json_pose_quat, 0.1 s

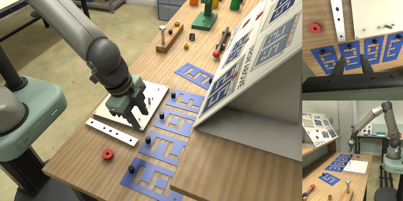R 507 123 110, 24 13 -96, 4 99 14, 40. Base. Camera 745 -244 600, -34 63 -70, 91 42 -6
{"arm": {"position": [0.507, 0.123, 0.110], "rotation": [0.120, 0.029, 0.990, 0.069], "gripper": 0.040}, "base": [0.000, 0.000, 0.000]}

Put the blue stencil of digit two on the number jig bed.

{"arm": {"position": [0.512, 0.122, 0.095], "rotation": [0.140, -0.104, 0.983, 0.058], "gripper": 0.037}}
